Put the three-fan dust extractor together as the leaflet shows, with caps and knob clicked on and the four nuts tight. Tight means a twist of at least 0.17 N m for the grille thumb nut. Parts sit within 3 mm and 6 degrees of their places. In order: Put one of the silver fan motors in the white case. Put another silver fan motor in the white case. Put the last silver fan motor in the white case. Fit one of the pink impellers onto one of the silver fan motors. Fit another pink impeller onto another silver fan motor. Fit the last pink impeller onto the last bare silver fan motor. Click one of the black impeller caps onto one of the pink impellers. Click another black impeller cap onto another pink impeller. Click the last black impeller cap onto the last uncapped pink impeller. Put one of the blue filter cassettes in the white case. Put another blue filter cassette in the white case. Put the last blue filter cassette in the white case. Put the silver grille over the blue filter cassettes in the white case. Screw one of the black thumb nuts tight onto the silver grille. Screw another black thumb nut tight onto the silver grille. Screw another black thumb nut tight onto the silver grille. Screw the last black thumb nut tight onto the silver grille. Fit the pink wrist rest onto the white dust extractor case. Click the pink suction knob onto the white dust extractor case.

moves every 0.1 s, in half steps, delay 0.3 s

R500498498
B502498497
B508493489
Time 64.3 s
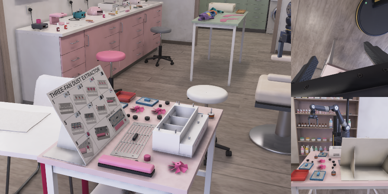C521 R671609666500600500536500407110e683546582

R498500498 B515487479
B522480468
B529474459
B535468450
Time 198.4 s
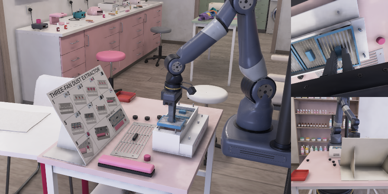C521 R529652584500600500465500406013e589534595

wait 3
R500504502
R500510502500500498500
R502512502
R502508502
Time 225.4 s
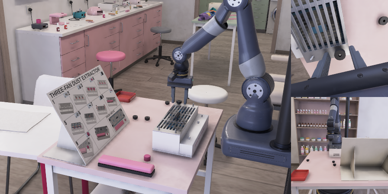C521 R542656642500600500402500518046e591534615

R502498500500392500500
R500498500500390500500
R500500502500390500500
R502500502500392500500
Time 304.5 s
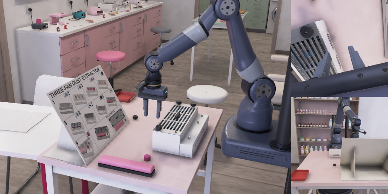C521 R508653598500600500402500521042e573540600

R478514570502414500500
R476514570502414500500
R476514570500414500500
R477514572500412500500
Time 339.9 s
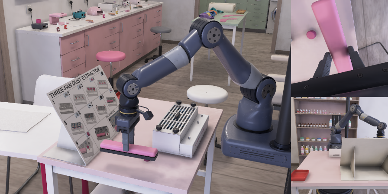C521 R488658540500600500470500405041e556559571

R525466520502478500500
R548440537504458499500
R564434549504444499500
R573448556506438499500
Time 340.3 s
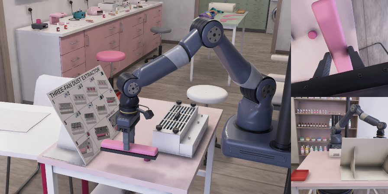C521 R489657541501600501473501404041e558557573

R578462559508434501500
R582470562508430501500
R583478564508428501500
R583482564507430503500
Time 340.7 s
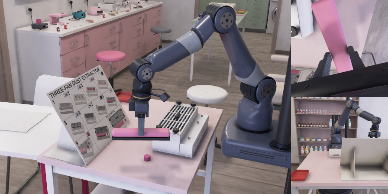C521 R501646550499600504509504401041e569546578

R585484564507432503500
R583484564507434503500
R583486564505438503500
R583488566503446504500
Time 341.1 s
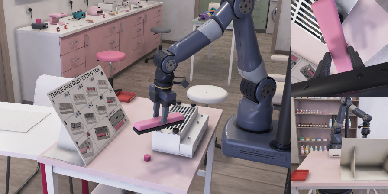C521 R521641565493599507564510424041e592533590

R585496564503460504500
R582506562502474502500
R573524556502488500500
R560540548
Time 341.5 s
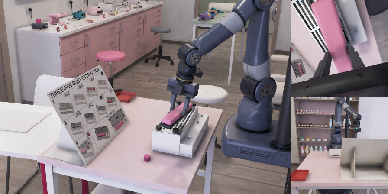C521 R539638579486599506590515458041e613529599

R537548531
R516546514500500500500
R505528503
R502508502
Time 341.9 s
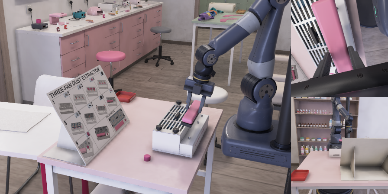C521 R552643589485599505593516466041e622529602

hold
hold
R500514500
R500528498
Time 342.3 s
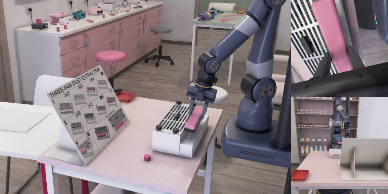C521 R554650591485599505593516466041e618529601

R500530498
R500522500
R502514502
R502508502
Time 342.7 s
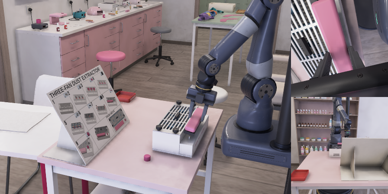C521 R554654591485599506593516466041e612529599

R500508500
R500508500
hold
hold
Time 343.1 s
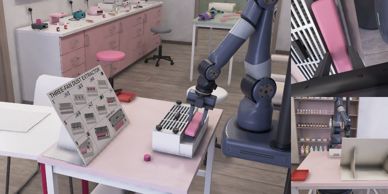C521 R554657591485599505593516466041e609529599

hold
R500500502500500500514
R500500502500500500511
hold
hold
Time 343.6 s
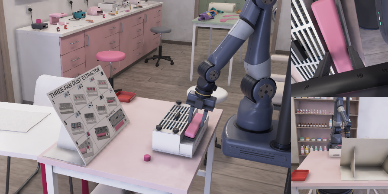C521 R554658590485599505593516466041e608529598

hold
hold
R498486498
R491472493500502498500
R468470479500508498500
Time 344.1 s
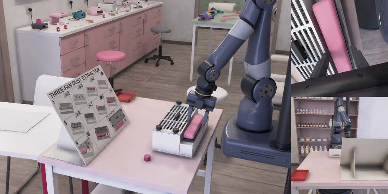C521 R554658591485599506593516466052e608529598

R446474462500516498500
R430480450497524496500
R423484445497528494492
R423486445495532495500
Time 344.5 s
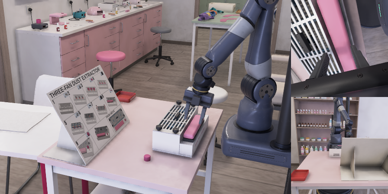C521 R548652586487599506590515460052e608529598

R423486447495534495500
R425490449495534495500
R427494448495532497500
R428502450495532497500
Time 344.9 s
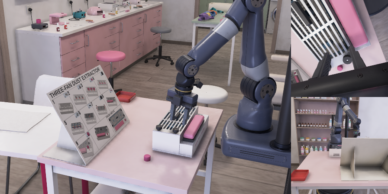C521 R533649575492599506581510442044e597532593

R430512450493532497500
R438528455493530497500
R448542463494528499500
R460560474496524499500
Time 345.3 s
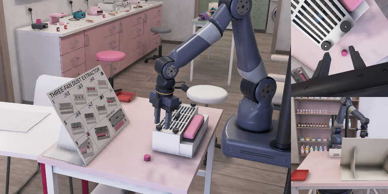C521 R514650562497600504562505421044e578539585

R475570482496522499500
R488566490496516501500
R496552499498508500500
R500528502
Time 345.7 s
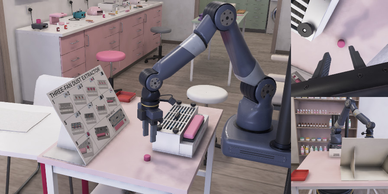C521 R505662555500600501545501411044e565549579

R502508502
hold
hold
hold
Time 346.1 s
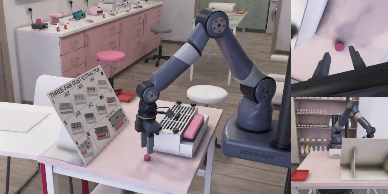C521 R504670555500600500542500409044e561552578

hold
R502514500498502500500
R502530500
R502542502
R502542502
R502526502
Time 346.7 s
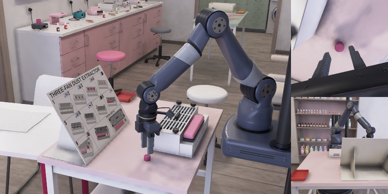C521 R505672555500600500541500409044e560554577

hold
hold
hold
hold
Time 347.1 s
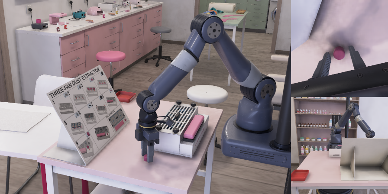C521 R505679555500600500541500409044e557557576

R502500502500500500471
hold
hold
hold
hold
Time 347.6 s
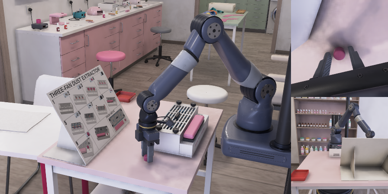C521 R505679555500600500541500409032e557557576

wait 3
R500478500
R500452500
R502424502
R502414502
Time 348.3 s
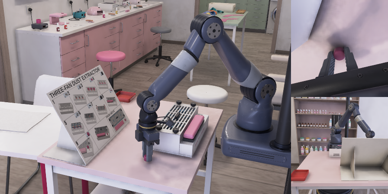C521 R505679555500600500541500409024e558556576

R502440502
hold
hold
hold
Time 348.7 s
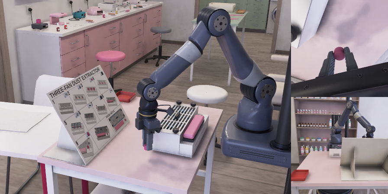C521 R505663555500600499541500409024e565549579

R505462505
R510430513
R529432534500506502500
R549452555500512500500
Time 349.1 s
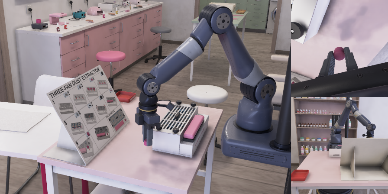C521 R505662555501600500541500409024e566547580

R561470572500518500500
R567486579502522500500
R571494582502526500500
R571498582500528498500
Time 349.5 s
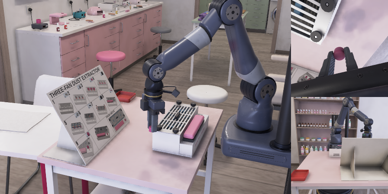C521 R511650562499600499537500407024e575541585

R569500581500528498500
R569502581502530500500
R571504580502530500500
R571504582500530500500
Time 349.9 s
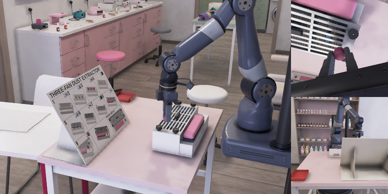C521 R525648579500600499519500402024e588534594

R569504583500530500500
R569502581502528500500
R569502581502528498500
R569504583502526498500
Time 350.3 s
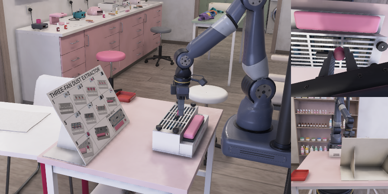C521 R542649599499600499494499400024e604530601

R569506581502524500500
R566508577502520500500
R549514559502512498500
R530518540502506498500
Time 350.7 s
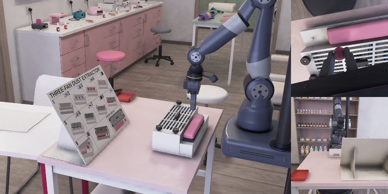C521 R557650616500600499474499404024e614529602

R513512520
R505504505
hold
hold
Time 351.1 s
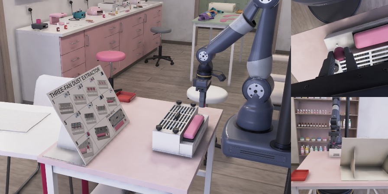C521 R567653627500600500465500406024e615529602

R498514502
R498530502
R498540502
R500540500
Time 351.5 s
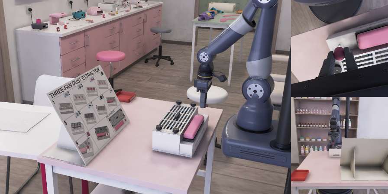C521 R567653627500600500465500406024e615529602

R500526500
R500512500
R500508500
R500508500
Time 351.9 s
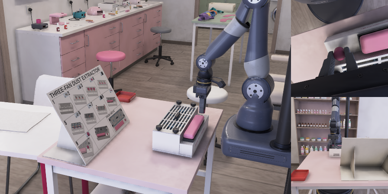C521 R567662627500600500465500406024e604530608

R500510502
R500512502
R500512500
R500508500
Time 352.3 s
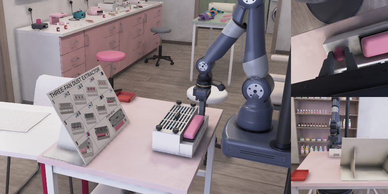C521 R567663628500600500465500406024e602531609

R500508500
hold
R500508500500500500500
hold
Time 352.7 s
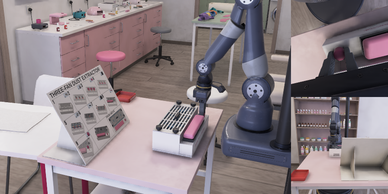C521 R567665628500600500465500406024e601531610

hold
R500502500
R500498500
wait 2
R500498500500500500515
R500498500500500500514
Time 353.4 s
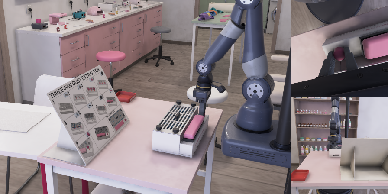C521 R567665628500600500465500406024e601531609

hold
hold
hold
hold
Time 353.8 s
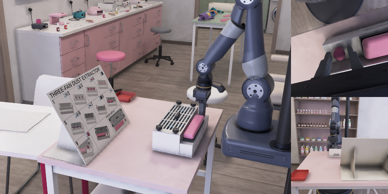C521 R567665627500600500465500406038e601531609

R500480502
R500458502
R503434504
R503416506
R506408511
R507408519500500500532
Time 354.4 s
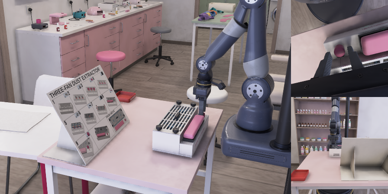C521 R567660628500600500466500406038e606530607

R510418529
R514428536
R518442550
R521454558
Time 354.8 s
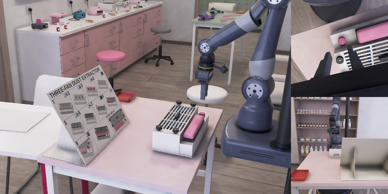C521 R568639631499600500466500406046e628530595

R517476546
R511496531
R504504516
hold
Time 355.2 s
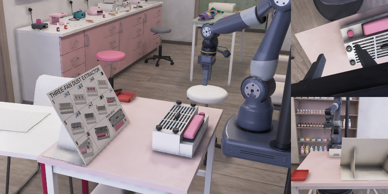C521 R572627641499600500466499406070e628530591

hold
hold
hold
hold
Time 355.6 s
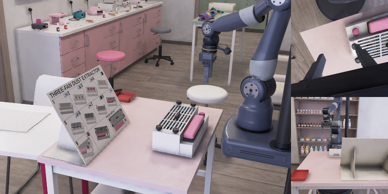C521 R573627644499600500466500406070e627530592

hold
hold
hold
hold
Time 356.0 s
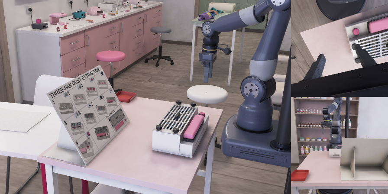C521 R573627644499600500466500406070e627530592

hold
hold
hold
hold
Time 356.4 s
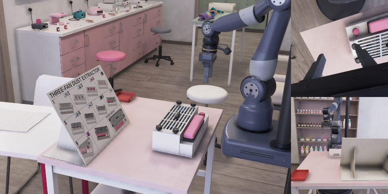C521 R573627644499600500466500406070e627530592

done
